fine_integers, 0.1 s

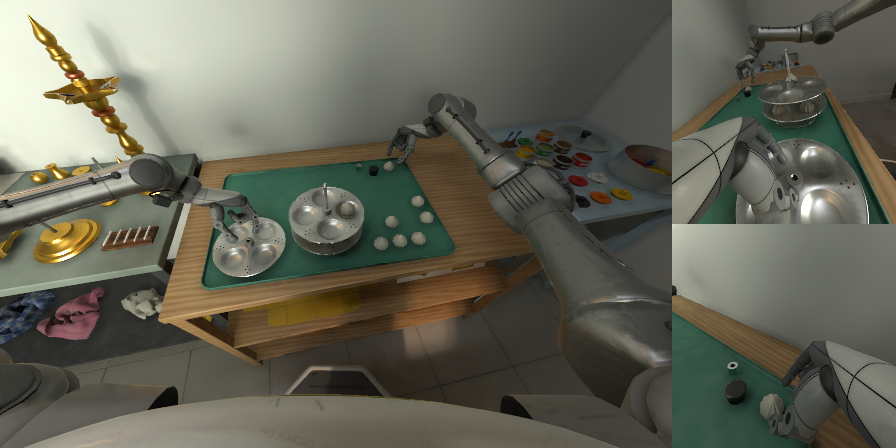R 842 -197 58, -18 37 -91, 91 41 -1, 27, tips 14 21 134, 17 81 135, 6 47 80, -10 43 71. L 487 255 56, -34 -23 -91, -55 84 -1, 22, tips 14 -24 134, 16 -78 135, 7 -47 80, -11 -44 71. Camera 133 3 535, 63 1 -78, 2 -100 0
84197,-19679,5768,-15038,-23186,-3141,2662,1375,2115,13398,1659,8085,13506,650,4708,7986,-1050,4334,7116,48706,25465,5558,7788,-26247,1724,2229,1421,-2383,13371,1649,-7797,13527,664,-4668,8006,-1070,-4355,7126

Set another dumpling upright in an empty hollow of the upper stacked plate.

84460,-19704,5652,-15166,-23219,-3139,2647,1365,2166,13399,1656,8069,13503,648,4665,7983,-1049,4333,7125,48692,25442,5577,7782,-26243,1734,2259,1454,-2389,13374,1641,-7753,13525,656,-4677,8026,-1072,-4355,7136
